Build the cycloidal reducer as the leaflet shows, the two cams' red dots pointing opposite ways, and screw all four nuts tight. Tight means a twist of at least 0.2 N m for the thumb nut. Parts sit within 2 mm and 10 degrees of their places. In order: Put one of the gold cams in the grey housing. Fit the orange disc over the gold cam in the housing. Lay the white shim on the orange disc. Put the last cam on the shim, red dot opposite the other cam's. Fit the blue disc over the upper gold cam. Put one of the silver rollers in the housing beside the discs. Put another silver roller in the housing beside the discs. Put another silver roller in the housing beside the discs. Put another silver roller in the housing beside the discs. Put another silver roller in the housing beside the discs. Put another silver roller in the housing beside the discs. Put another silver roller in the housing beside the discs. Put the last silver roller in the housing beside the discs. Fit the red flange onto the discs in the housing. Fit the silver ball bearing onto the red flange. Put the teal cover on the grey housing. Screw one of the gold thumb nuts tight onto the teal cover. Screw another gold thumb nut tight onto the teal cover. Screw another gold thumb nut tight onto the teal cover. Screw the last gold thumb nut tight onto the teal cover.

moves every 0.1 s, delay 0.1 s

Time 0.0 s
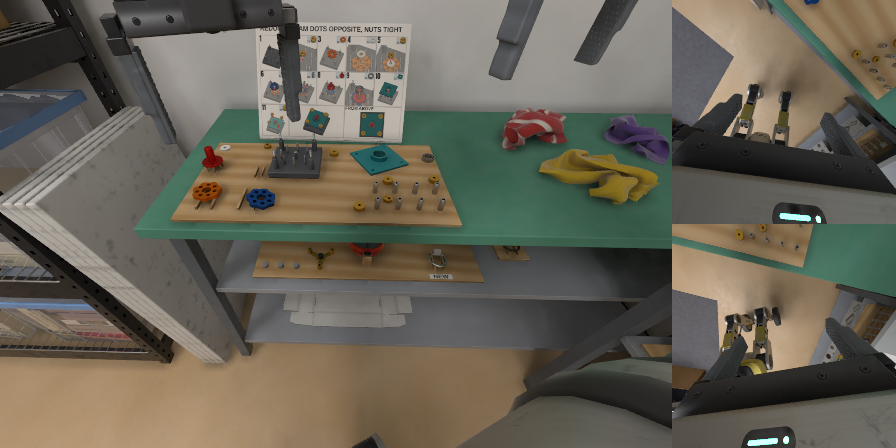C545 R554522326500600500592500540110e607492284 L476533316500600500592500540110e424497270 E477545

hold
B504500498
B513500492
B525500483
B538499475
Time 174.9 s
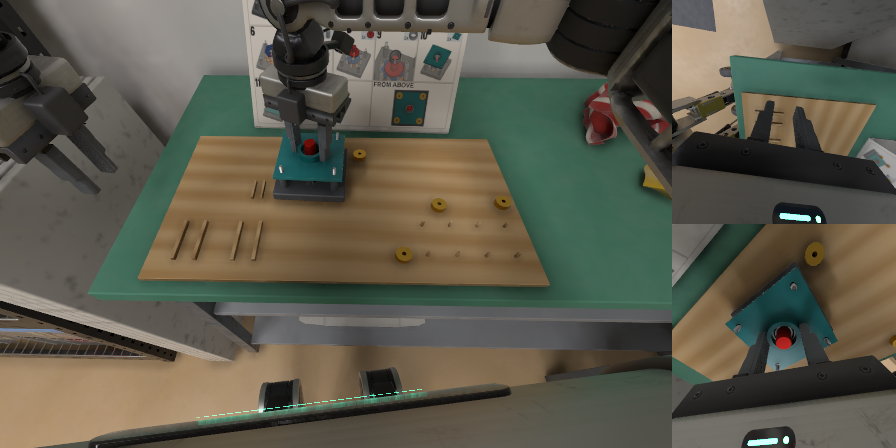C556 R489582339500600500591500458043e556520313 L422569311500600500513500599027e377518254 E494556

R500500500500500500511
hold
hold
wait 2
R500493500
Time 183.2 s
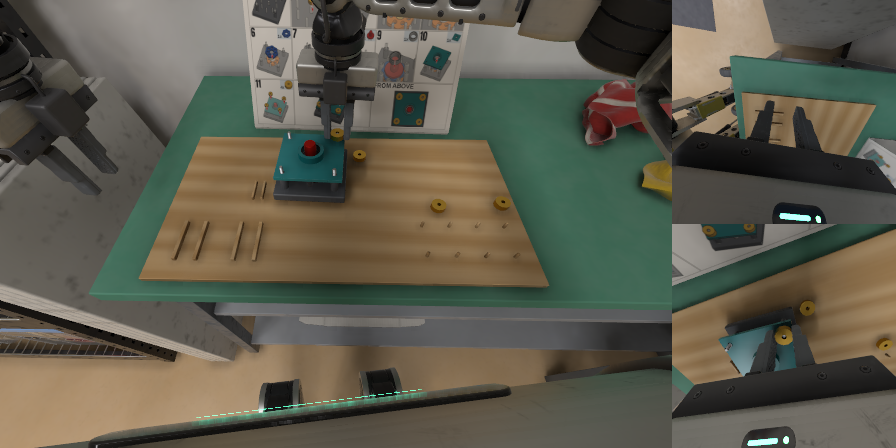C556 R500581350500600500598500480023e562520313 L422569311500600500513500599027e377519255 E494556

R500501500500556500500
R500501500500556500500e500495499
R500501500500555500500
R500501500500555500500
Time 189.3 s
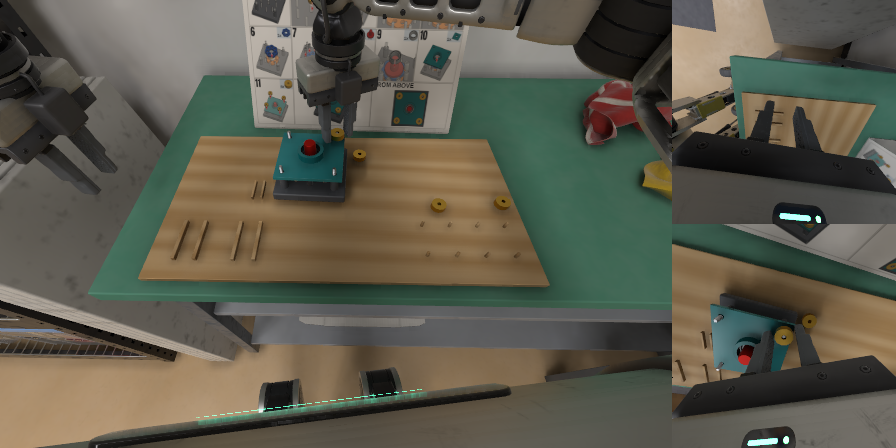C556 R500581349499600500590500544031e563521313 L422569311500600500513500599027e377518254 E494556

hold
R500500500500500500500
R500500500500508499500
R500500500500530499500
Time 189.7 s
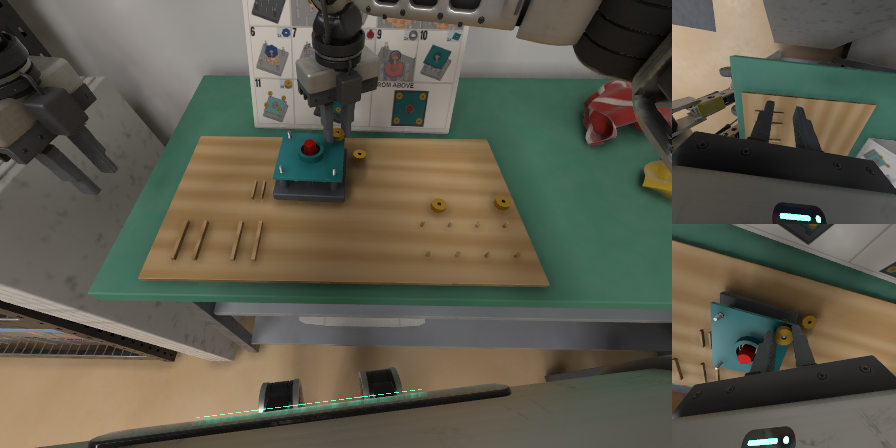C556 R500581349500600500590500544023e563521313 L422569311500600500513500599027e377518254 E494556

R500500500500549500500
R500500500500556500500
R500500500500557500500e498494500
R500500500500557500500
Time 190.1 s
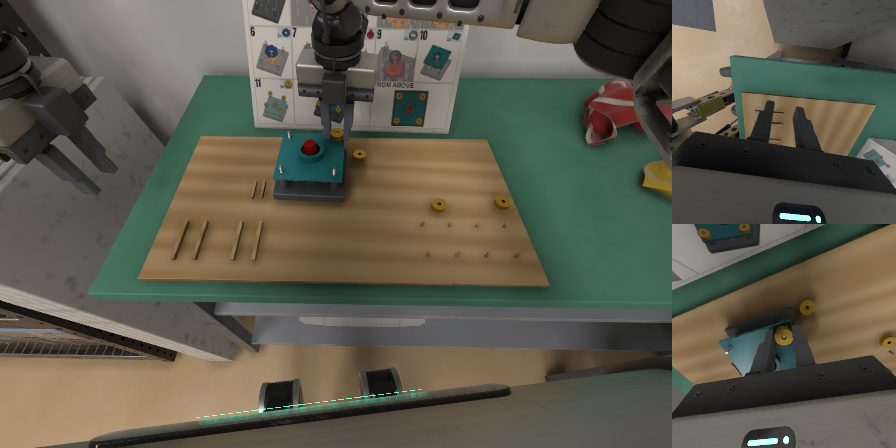C556 R500581349500600500597500476023e562521313 L422569311500600500513500599027e377518254 E494556

R500500500500557500500
R500500500500557500500
R500500500500557500500
R500500500500557500500
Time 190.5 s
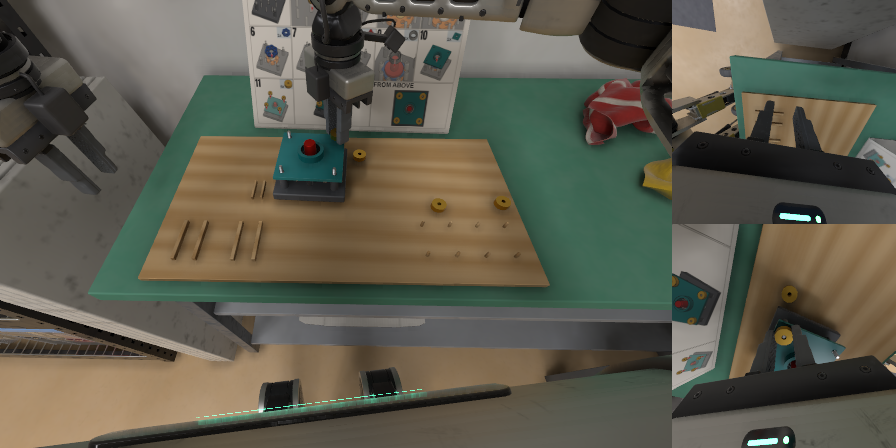C556 R500581349500600500556500417023e562519313 L422569311500600500513500599027e377518254 E494556

R500500500500557500500
R500500500500557500500
R500500500500557500500e499493499
R500500500500557500500
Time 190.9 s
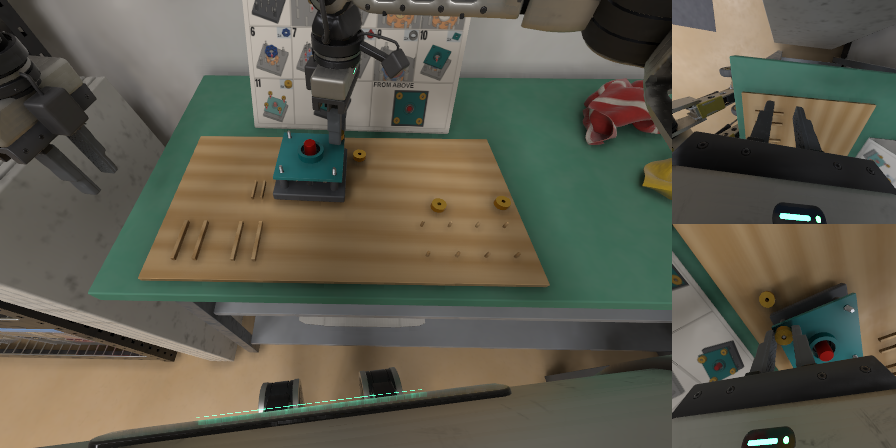C556 R500581349500600500467500406023e562518313 L422569311500600500513500599027e377518254 E494556

R500500500500557500500
R500500500500557500500
R500500500500557500500
R500500500500557500500
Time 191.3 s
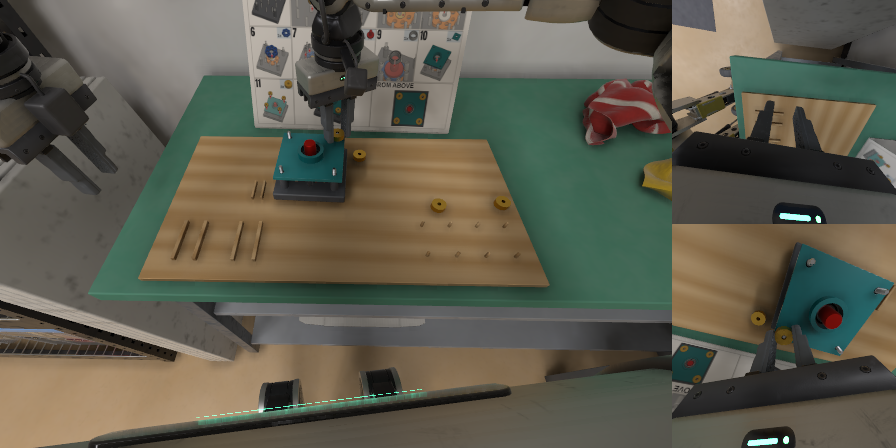C556 R500581349500600500408500462023e561515313 L422569311500600500513500599027e377518254 E494556

R500500501500557500500
R500500501500557500500
R500500501500557500500e499492498
R500500500500557500500
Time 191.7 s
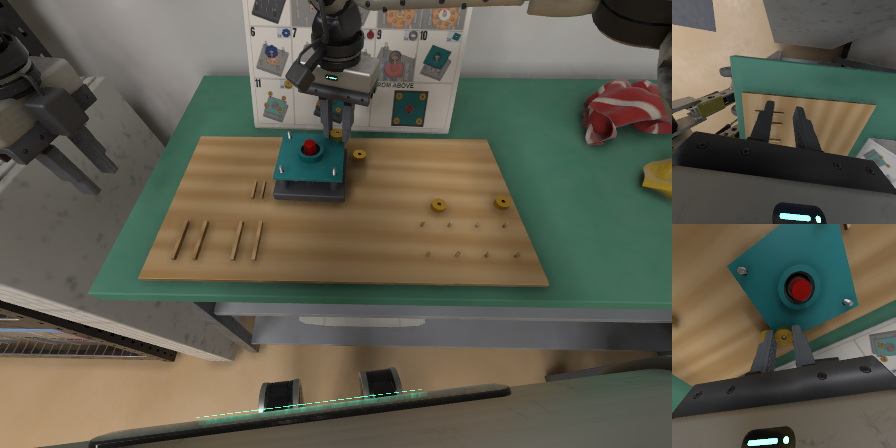C556 R500581349500600500410500543023e561514313 L422569311500600500513500599027e377518255 E494556

R500500500500557500500
R500499500500557500500
R500499500500557500500
R500499500500557500500
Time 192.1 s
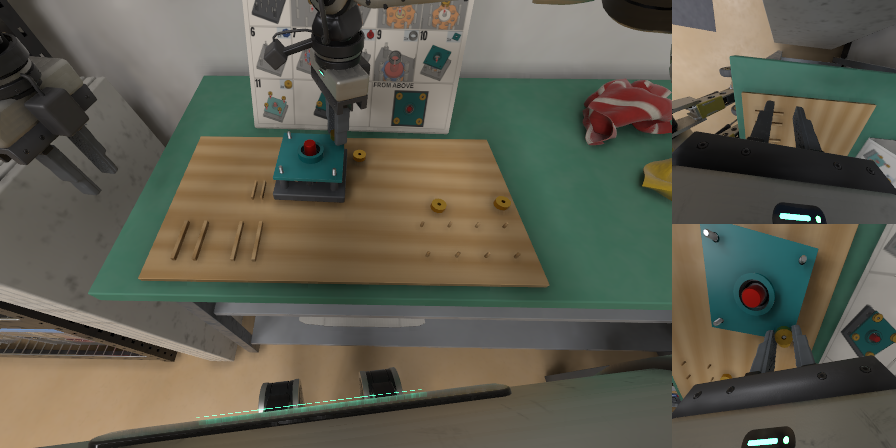C556 R500581349500600500471500596023e560511312 L422569311500600500513500599027e377518254 E494556

R500499500500549500500
R500499500500527500500
R500499500500509500500
hold
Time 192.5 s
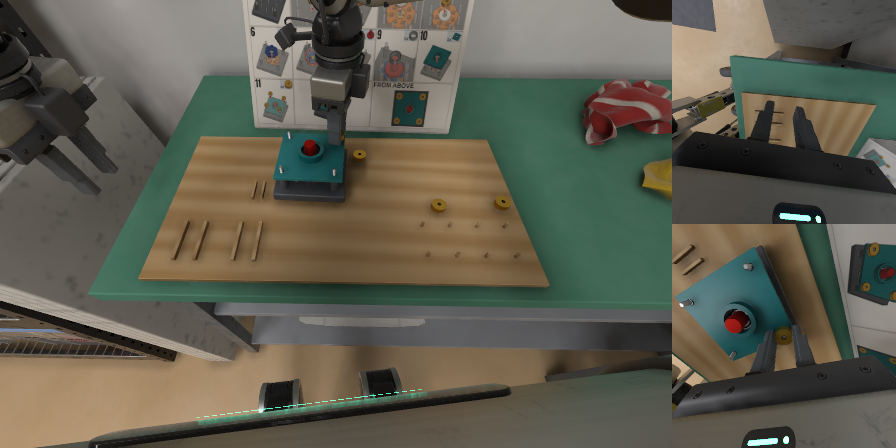C556 R500581349500600500526500597023e559509311 L422569311500600500513500599027e377518254 E494556

hold
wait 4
R500498500500500500514
R500498500500500500508
hold
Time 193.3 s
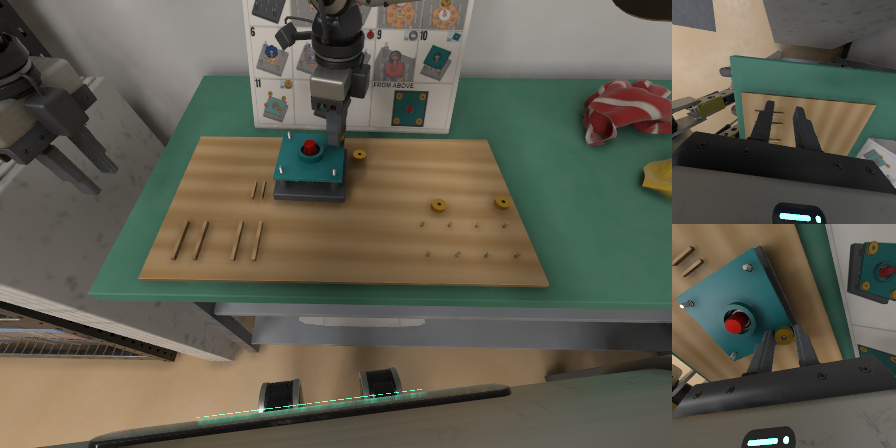C556 R500581349500600500527500596037e559509311 L422569311500600500513500599027e377518254 E494556

hold
R500501500500491500500
R500501499500470500500
R500500499500452500500
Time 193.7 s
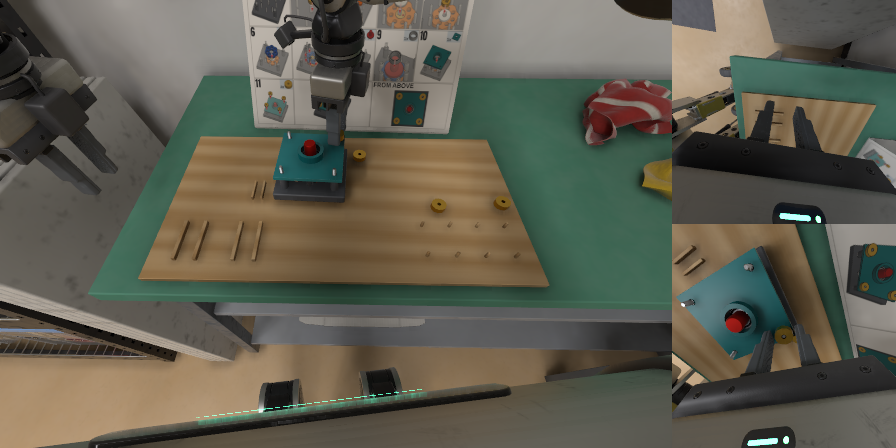C556 R500581349500600500522500598031e559509311 L422569311500600500513500599027e377518254 E494556

R500500500500445500500
R500500500500444500500e501504501
R501500500500444500500
R500500500500444500500
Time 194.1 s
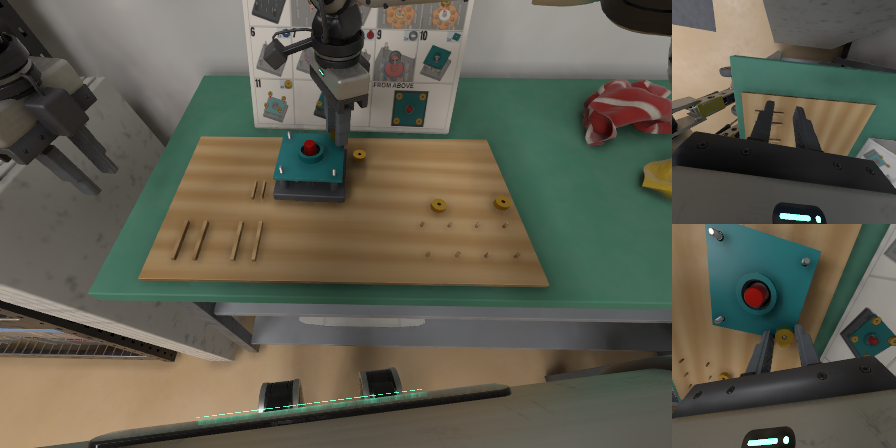C556 R500581349500600500459500591031e560511312 L422569311500600500513500599027e377518254 E494556

R500501500500444500500
R500501501500444500500
R500500500500444500500
R500500500500443500500
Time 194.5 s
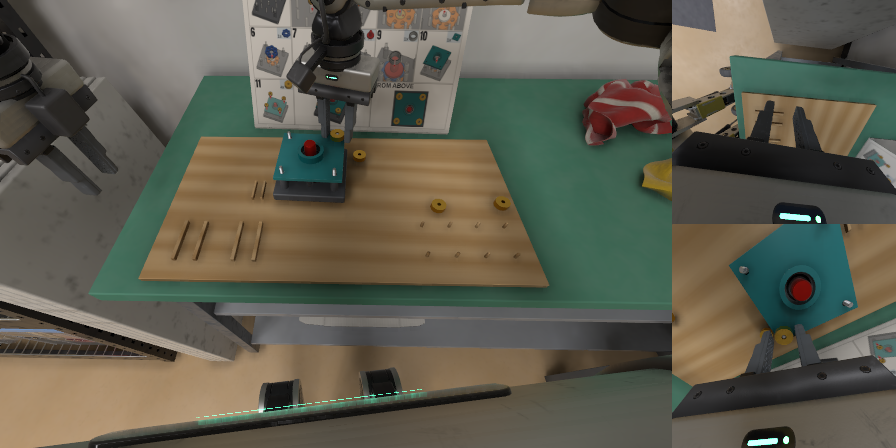C556 R500581349500600499402500522031e561514312 L422569311500600500513500599027e377518254 E494556

R500500500500443500500
R500500500500444500500
R500500500500444501500
R500500500500444501500e501500500
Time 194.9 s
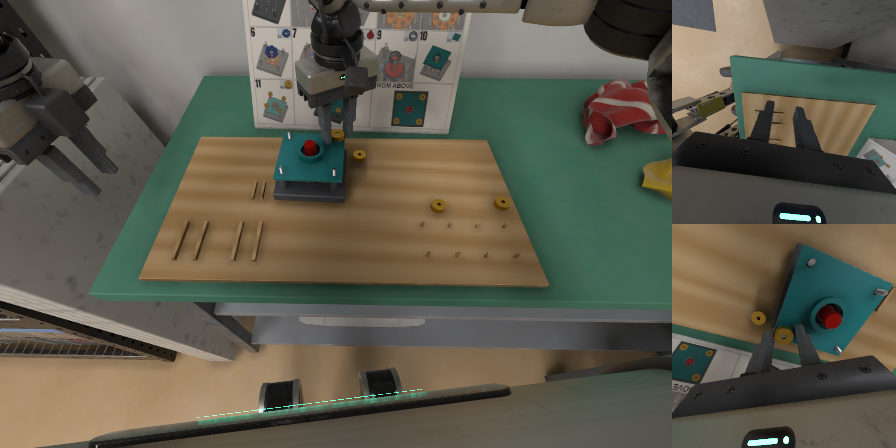C556 R500581349501600500418500443031e561516313 L422569311500600500513500599027e377518254 E494556

R500500500500444500500
R500499500500444500500
R500500500500444500500
R500500500500444500500
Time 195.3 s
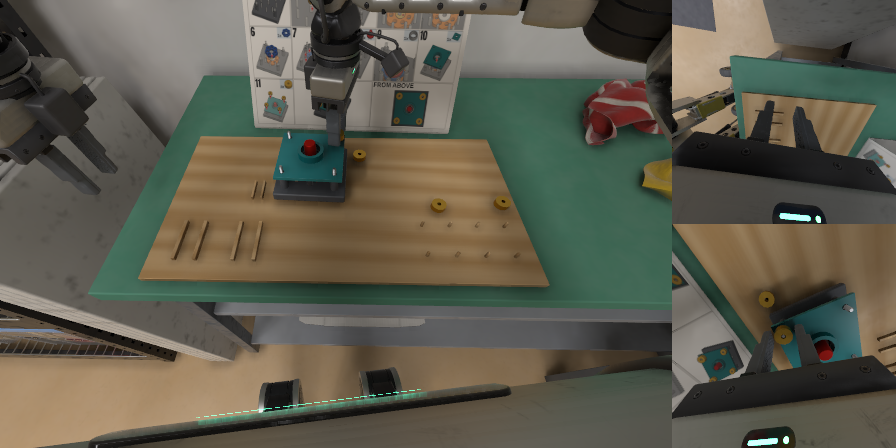C556 R500581349500600500487500401031e561517313 L422569311500600500513500599027e377518254 E494556

R500500500500443500500
R500500500500443500500
R500501500500444500500
R500500500500444500500
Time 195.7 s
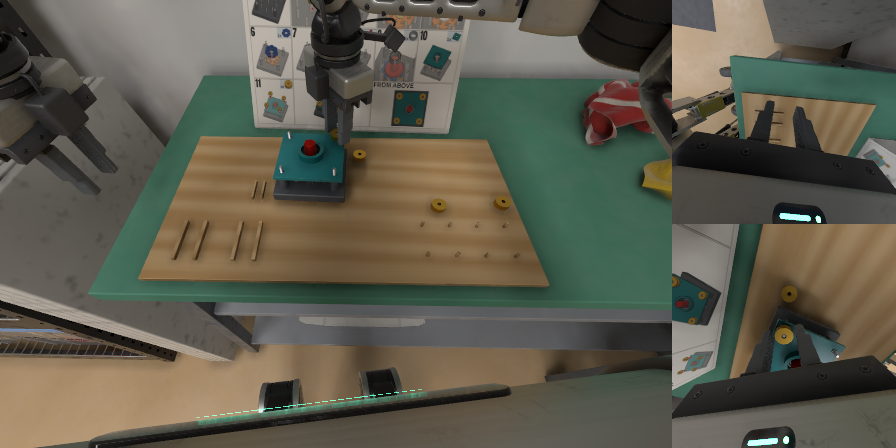C556 R500581349500600500564500423031e562519313 L422569311500600500513500599027e377518254 E494556

R500500500500444500500
R500500500500444500500
R500500500500444500500
R500500500500444500500
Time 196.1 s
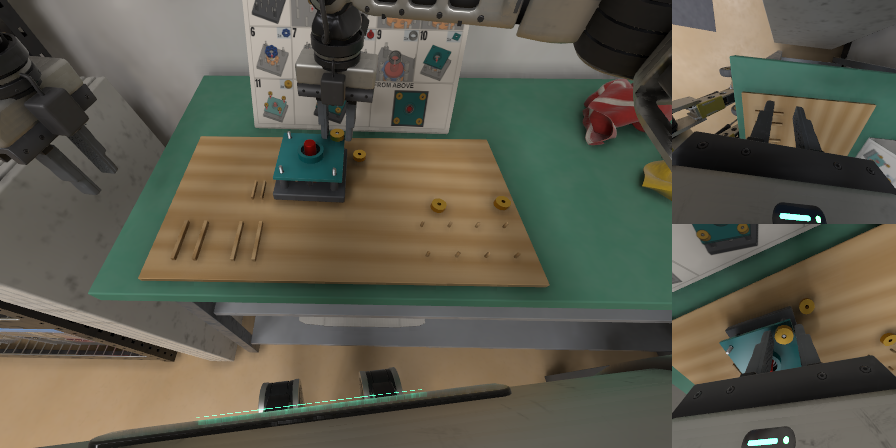C556 R500581349500600500599500485031e562521313 L422569311500600500513500599027e377518254 E494556

R500500500500444500500e500499500
R500500500500451500500
R500500500500468500500
R500500500500485500469
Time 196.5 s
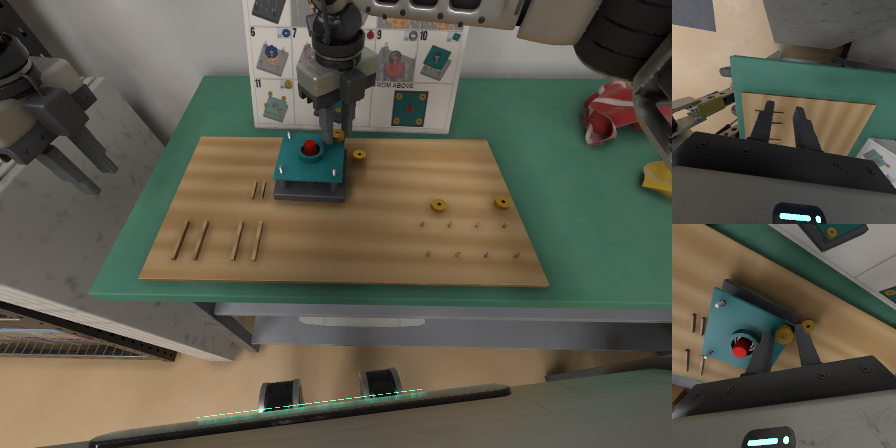C556 R500581349500600500579500561031e563521313 L422569311500600500513500599027e377518254 E494556

R500500500500495500500
hold
hold
R500500500500509500500
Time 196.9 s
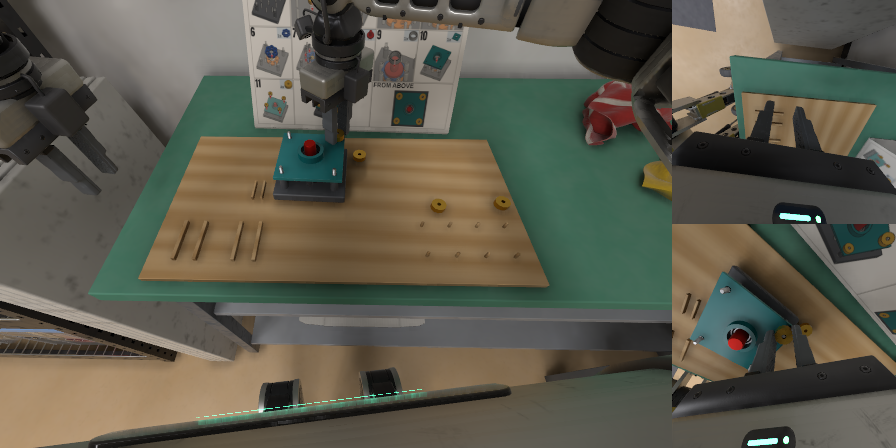C556 R500581349500600500564500577023e563521313 L422569311500600500513500599027e377518254 E494556

R500500500500530500500
R500500500500548500500
R500500500500556500500
R500500500500557500500
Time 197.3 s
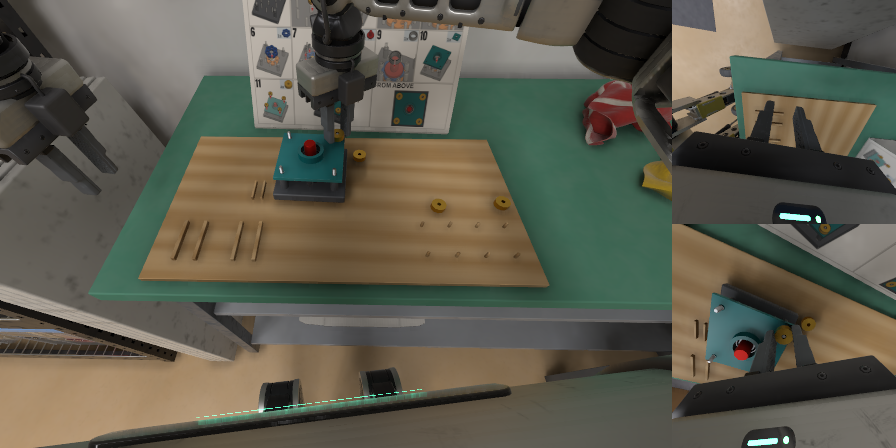C556 R500581349500600500583500556023e563521313 L422569311500600500513500599027e377518254 E494556

R500500500500557500500
R500500500500557500500
R500500500500557500500e498495500
R500500500500557500500
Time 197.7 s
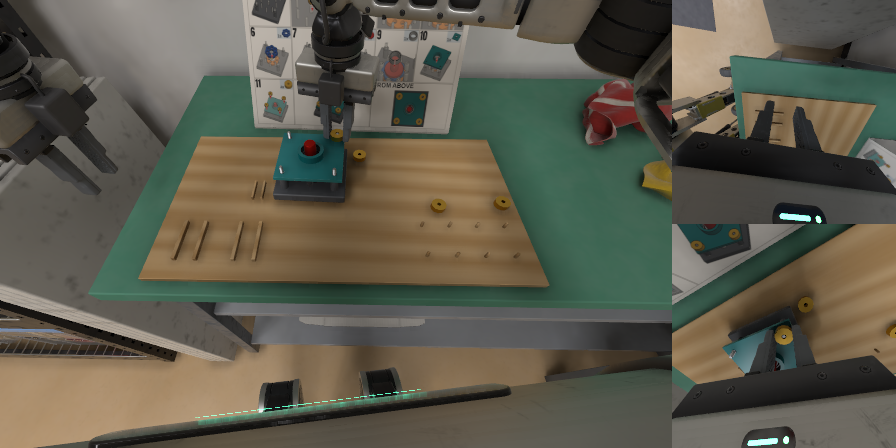C556 R500581349500600501594500466023e562520313 L422569311500600500513500599027e377518254 E494556

R500500500500557500500
R500499500500557500500
R500499500500557500500
R500499500500557500500e499494499
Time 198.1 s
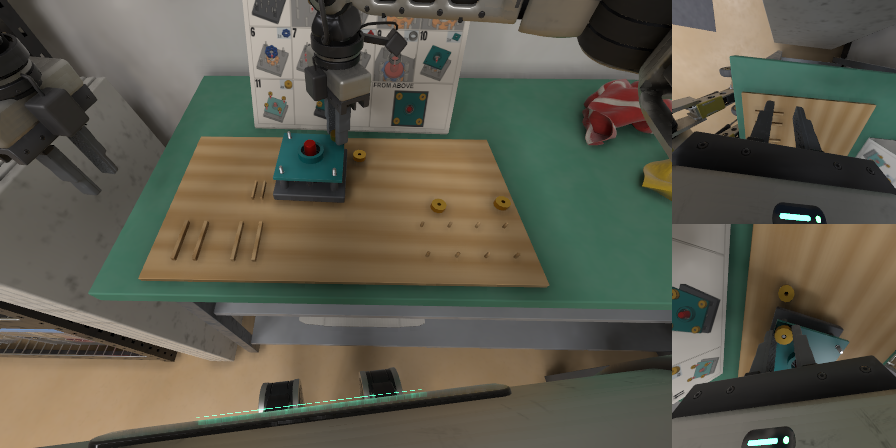C556 R500581349500600500538500407023e562519313 L422569311500600500513500599027e377518254 E494556

R500499500500557500500
R500499500500557500500
R500499500500557500500
R500499500500557500500
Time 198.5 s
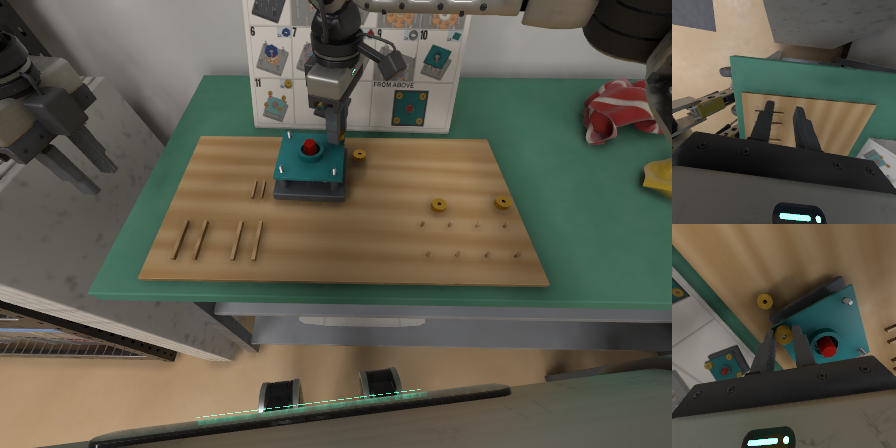C556 R500581349500600500456500410023e561517313 L422569311500600500513500599027e377518254 E494556

R500499500500557500500
R500499500500557500500
R500499500500557500500e498492499
R500499500500557500500
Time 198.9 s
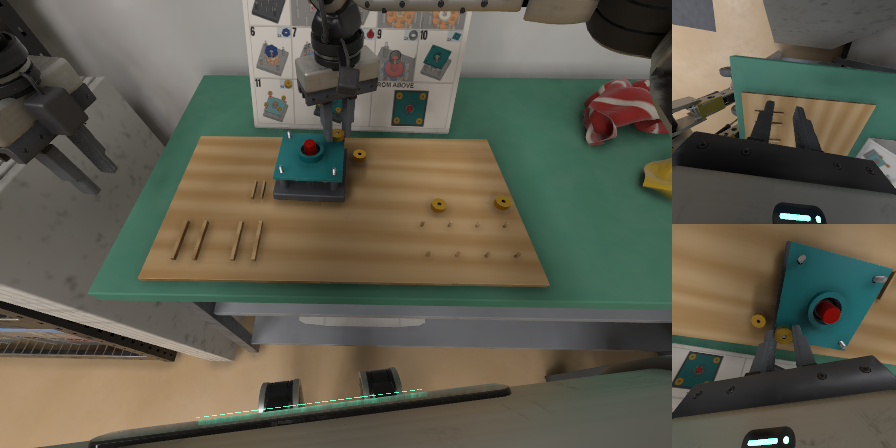C556 R500581349500600500404500472023e561516313 L422569311500600500513500599027e377518254 E494556

R500499500500557500500
R500499500500557500500
R500499500500557500500
R500499500500557500500
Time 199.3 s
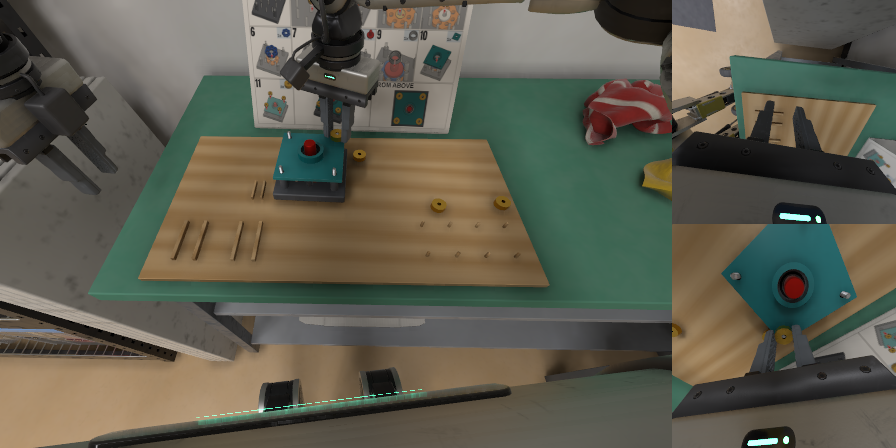C556 R500581349500600500415500553023e560513312 L422569311500600500513500599027e377518254 E494556

R500499500500557500500
R500499500500557500500
R500499500500557500500
R500499500500548500500e497491498
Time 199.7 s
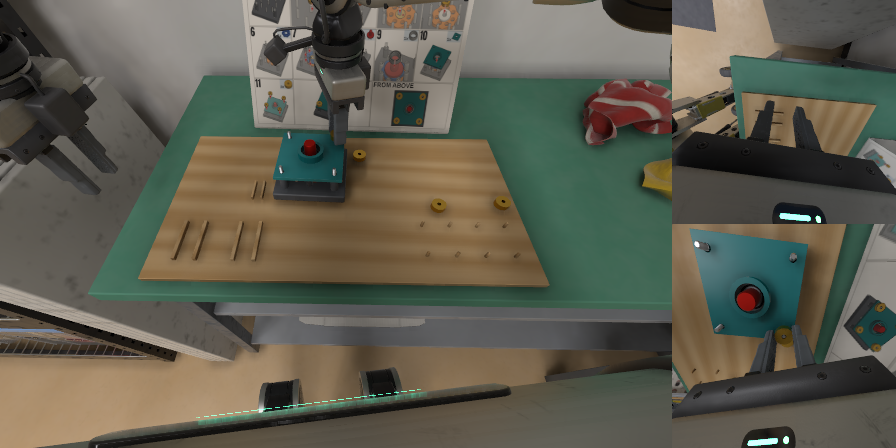C556 R500581349500600500482500598023e560511312 L422569311500600500513500599027e377518254 E494556

R500499500500527500500
hold
hold
R500499500500500500515
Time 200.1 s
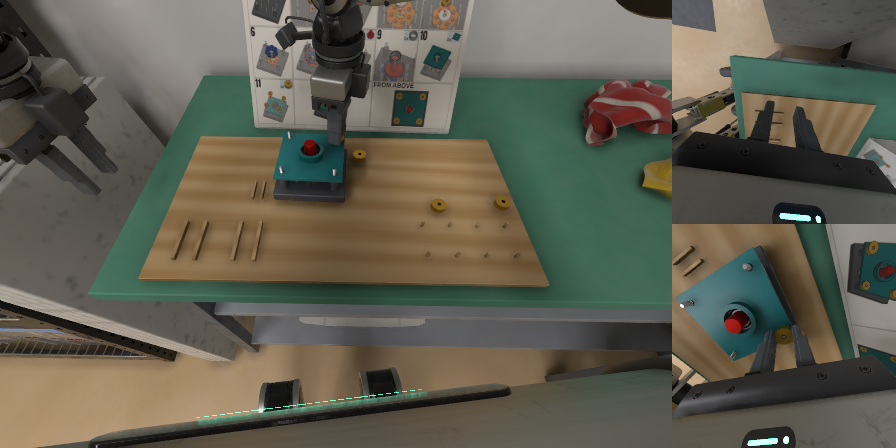C556 R500581349500600500527500596023e559508311 L422569311500600500513500599027e377518254 E494556

R500499500500500500508
hold
hold
R500500500500498500500
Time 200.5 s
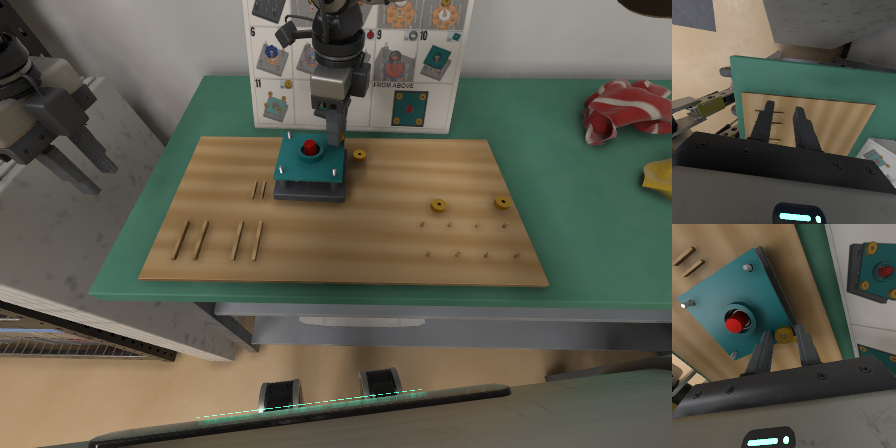C556 R500581349499600500527500596031e559508311 L422569311500600500513500599027e377518255 E494556

R500500500500481500500
R500501499500459500500
R500501500500447500500
R500500500500445500500
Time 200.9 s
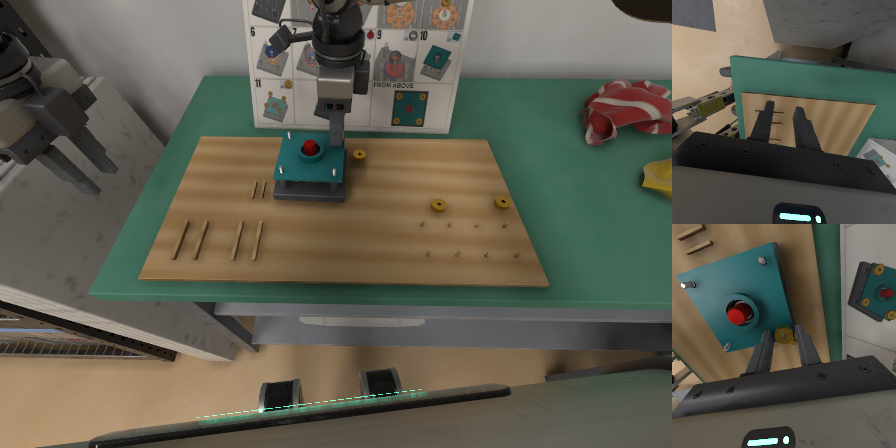C556 R500581349499600500508500600031e560510312 L422569311500600500513500599027e377518254 E494556

R500500500500444500500
R500501500500444500500
R500501500500444500500
R500500500501444500500
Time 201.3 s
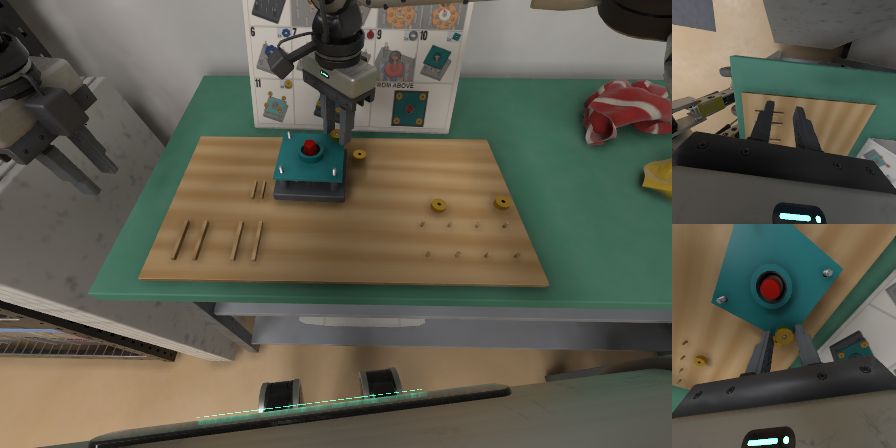C556 R500581349500600499426500567031e560513312 L422569311500600500513500599027e377518254 E494556

R500499500501444500500
R500500500500444500500
R500501500500444500500
R500500500500443500500e500501500
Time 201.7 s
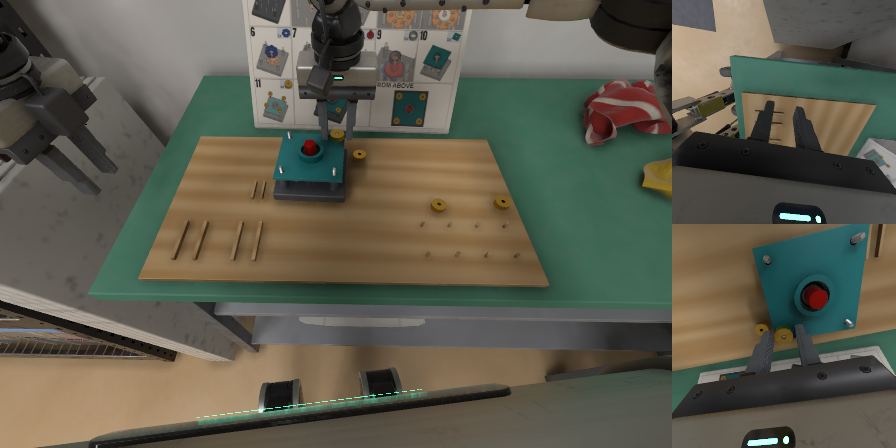C556 R500581349500600500400500501031e561515313 L422569311500600500513500599027e377518254 E494556

R500500500500443500500
R500500500500444500500
R500500500500444500500
R500500500500444500500
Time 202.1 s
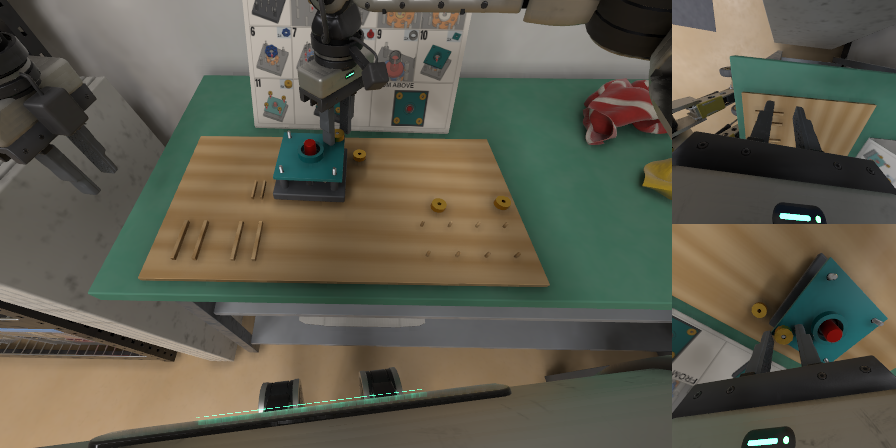C556 R500581349500600500440500420031e561516313 L422569311500600500513500599027e377518254 E494556

R500500500500444500500
R500500500500444500500
R500500500500444500500
R500500500500444500500
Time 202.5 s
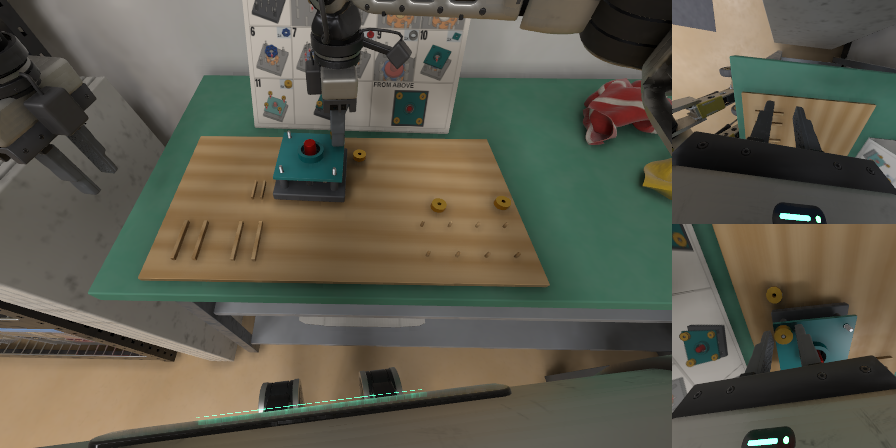C556 R500581349500600500518500402031e562518313 L422569311500600500513500599027e377518254 E494556

R500500500500444500500
R500500500500444500500
R500500500500444500500e500499500
R500500500500444500500
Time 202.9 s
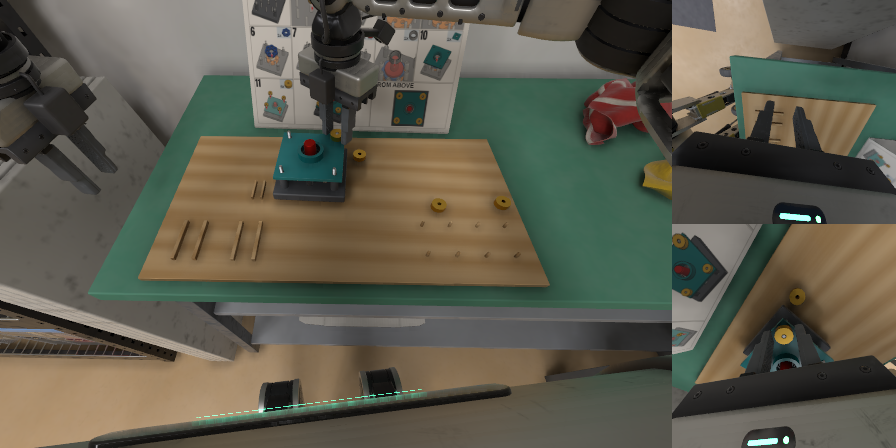C556 R500581349500600500584500446031e562520313 L422569311500600500513500599027e377518254 E494556

R500500500500443500500
R500501500500443500500
R500500500500444500500
R500500500500446500500
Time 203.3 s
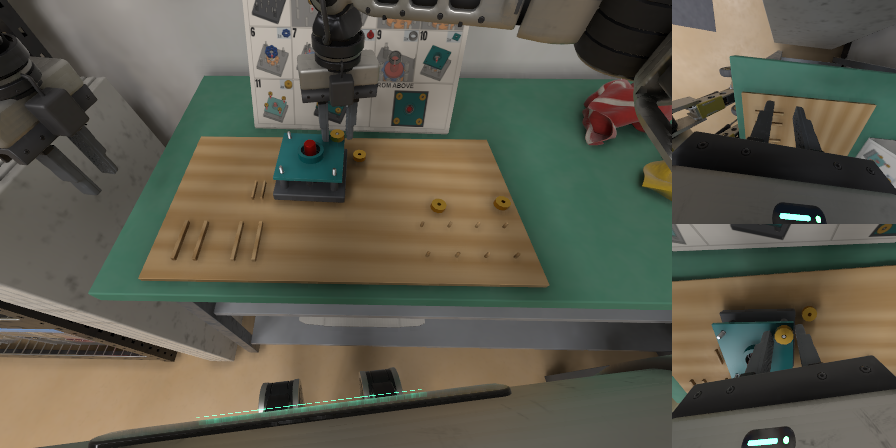C556 R500581349500600500597500526031e562521313 L422569311500600500513500599027e377518254 E494556

R500500500500459500500
R500500500500477500469
R500500500500491500500
hold
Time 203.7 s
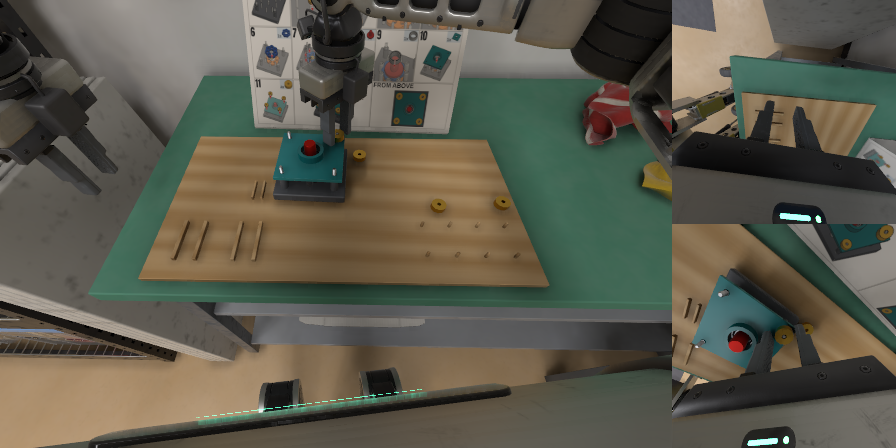C556 R500581349499600500566500575024e563522313 L422569311500600500513500599027e377518254 E494556

hold
R500500500500502500500
R500500500500519500500
R500500500500541500500
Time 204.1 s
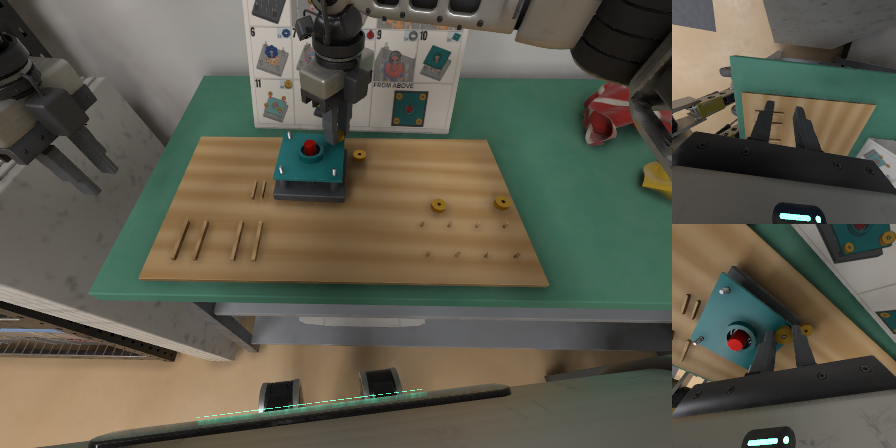C556 R500581349499600500564500577023e563522313 L422569311500600500513500599027e377518254 E494556

R500500500500553500500
R500500500500556500500e499496500
R500500500500557500500
R500500500500557500500
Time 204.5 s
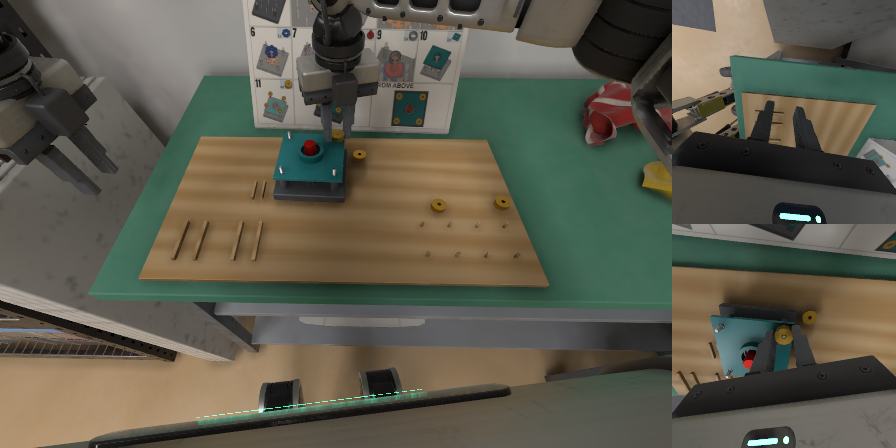C556 R500581349500600500598500517023e563521313 L422569311500600500513500599027e377518254 E494556

R500500500500557500500
R500500500500557500500
R500500500499557500500e497494500
R500500500499557500500
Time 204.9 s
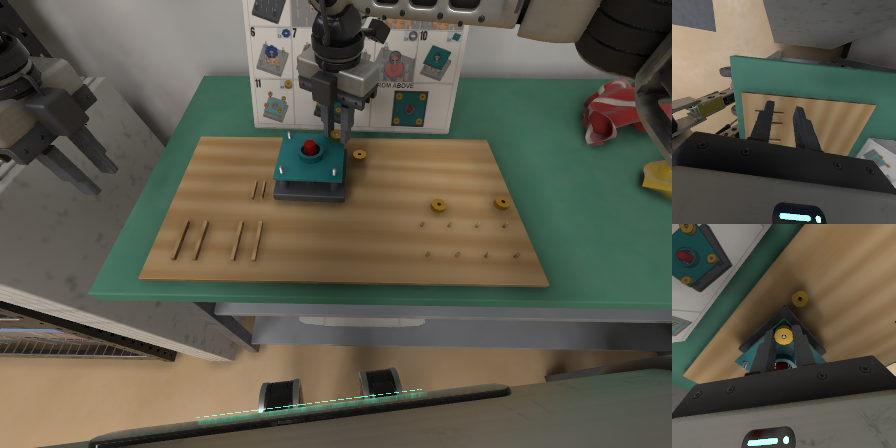C556 R500581349500600501579500438023e562520313 L422569311500600500513500599027e377518254 E494556

R500499500500557500500
R500499500500557500500
R500499500500557500500
R500499500500557500500
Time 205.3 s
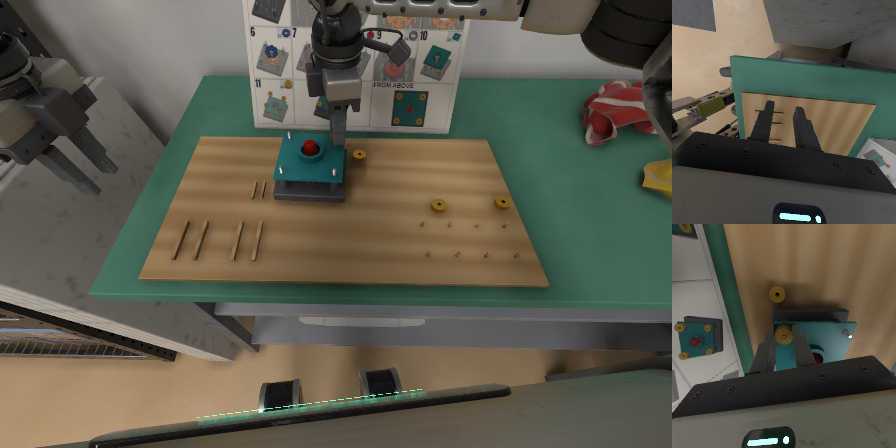C556 R498581353500600500506500400023e559518316 L419569315500600500514500599027e374518259 E494556

R500499500500557500500
R500499500500557500500
R500499500500557500500
R500499500500557500500e498493499
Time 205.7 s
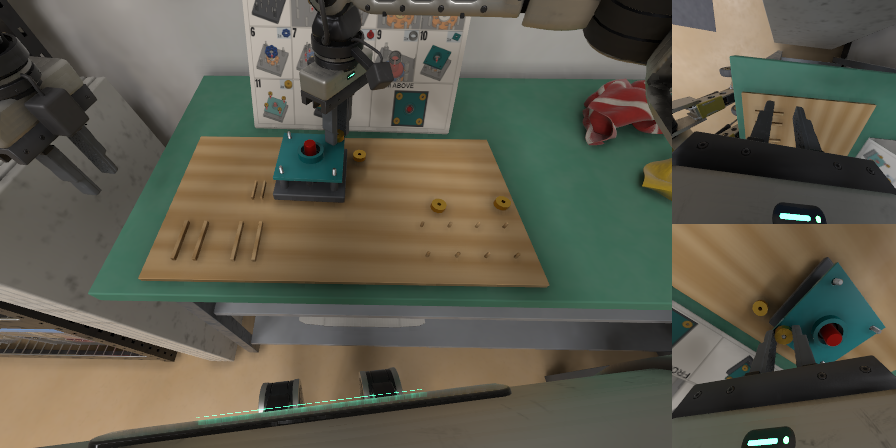C556 R500581349500600500439500421023e562517313 L422569311500600500513500599027e377518254 E494556

R500499500500557500500
R500499500500557500500
R500499500500557500500
R500499500500557500500
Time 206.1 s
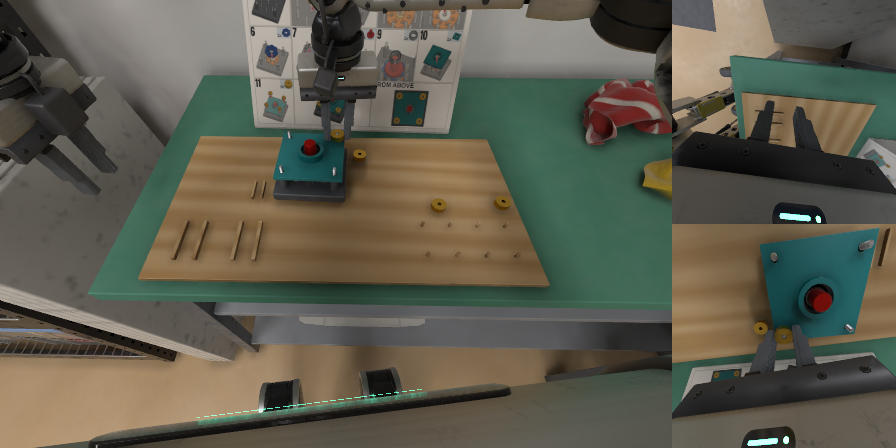C556 R500581349500600500400500503023e561515312 L422569311500600500513500599027e377518254 E494556

R500499500500557500500
R500499500500557500500
R500499500500557500500e498491498
R500499500500557500500
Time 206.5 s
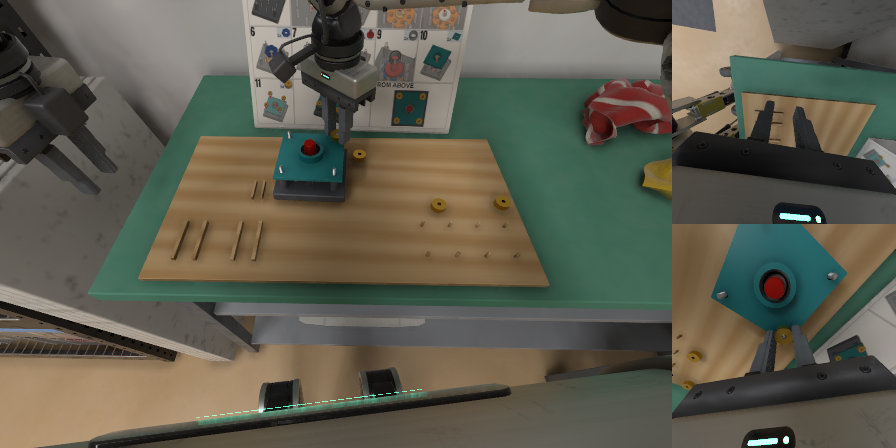C556 R500581349500600500435500576023e560513312 L422569311500600500513500599027e377518254 E494556

R500499500500557500500
R500499500500555500500
R500499500500538500500
R500499500500516500500
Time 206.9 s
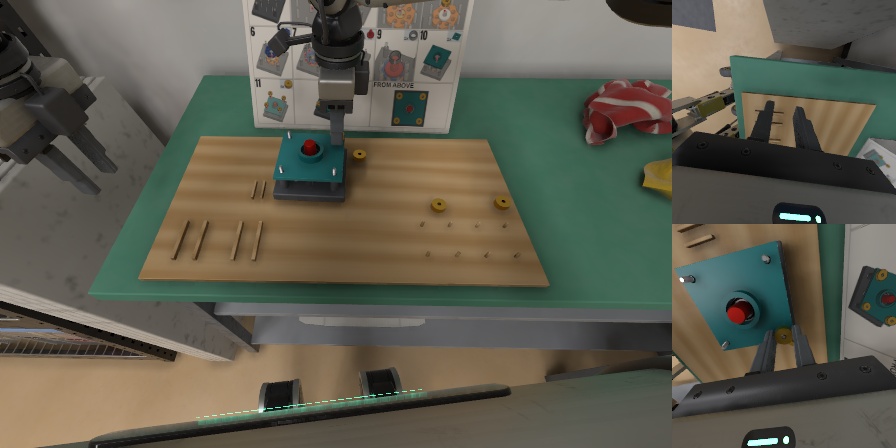C556 R500581349500600500512500599023e559510312 L422569311500600500513500599027e377518254 E494556

hold
hold
hold
hold
R500499500500500500514
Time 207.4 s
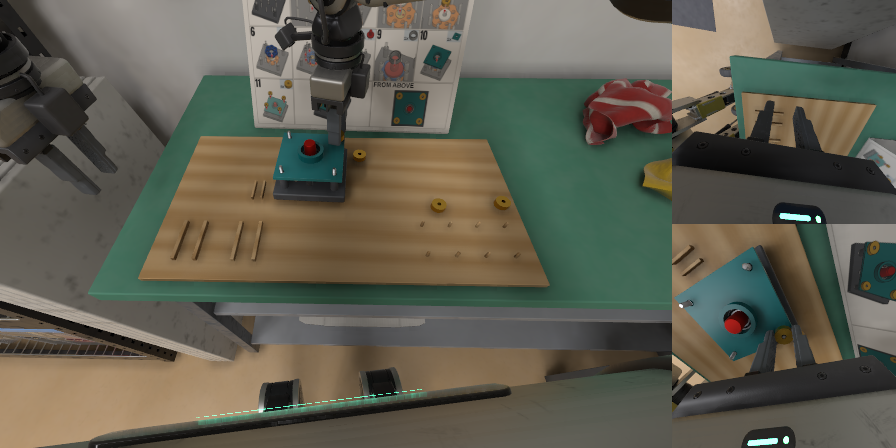C556 R500581349500600500526500596023e559509311 L422569311500600500513500599027e377518254 E494556

R500499500500500500508
hold
hold
R500500500500499500500
R500500500500483500500
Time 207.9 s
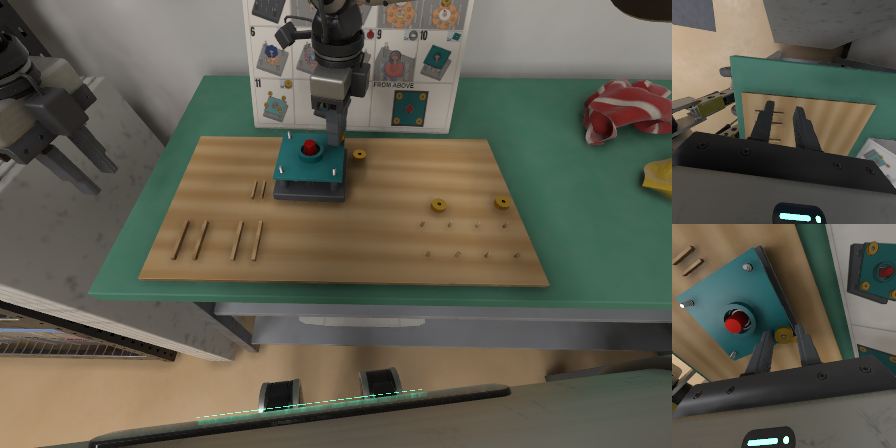C556 R500581349500600500526500596031e559509311 L422569311500600500513500599027e377518254 E494556

R500500500500463500500
R500501500500451500500
R500501500500448500500
R500500500500448500500
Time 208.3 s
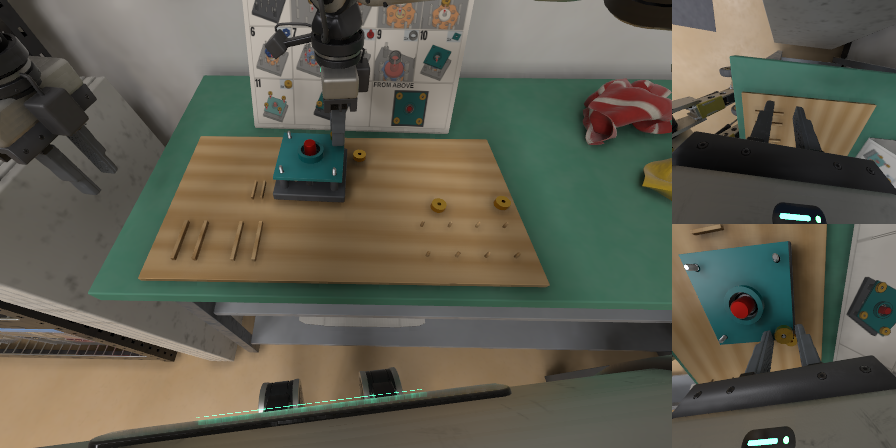C556 R500581349500600500482500598031e560511312 L422569311500600500513500599027e377518254 E494556

R500500500500448500500
R500500500500448500500
R500500500500448500500
R500500500500448500500
